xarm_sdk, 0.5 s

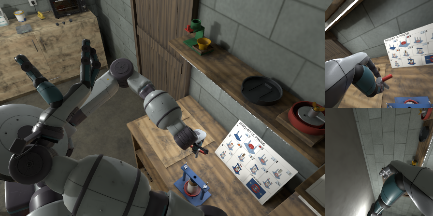R 231 -13 1048, 1 80 60, 100 2 -5, 119, tips 21 -14 152, 30 130 154, 6 130 155. L 704 -36 328, 3 -3 -100, -84 -54 0, 8, tips 21 -36 153, 24 -75 155, 9 -55 79. Base. Camera 249 -516 1331, 31 61 -73, 89 -46 -1
right.set_servo_cartesian([230.9, -13.5, 1047.5, -4.7, -52.9, -85.1])
right.set_gripper_position(850)
right.move_thumb(21.3, -13.6, 151.9)
right.move_index(29.9, 129.6, 153.6)
right.move_middle(5.7, 130.3, 154.5)
left.set_servo_cartesian([704.3, -36.4, 327.9, -179.8, -2.4, -57.7])
left.set_gripper_position(58)
left.move_thumb(20.7, -36.5, 153.1)
left.move_index(23.7, -74.6, 155.3)
left.move_middle(8.8, -55.3, 78.8)
base.move(0.0, 0.0, 0.0)

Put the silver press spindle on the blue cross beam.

right.set_servo_cartesian([230.5, -13.4, 1047.4, -4.8, -53.0, -85.0])
right.move_thumb(21.2, -13.5, 151.9)
left.set_servo_cartesian([654.4, -107.5, 286.0, -180.0, -2.2, -51.8])
left.set_gripper_position(0)
left.move_thumb(24.7, -54.5, 148.1)
left.move_index(26.7, -56.5, 149.4)
left.move_middle(8.8, -55.1, 78.7)
base.move(0.1, 0.1, 0.0)
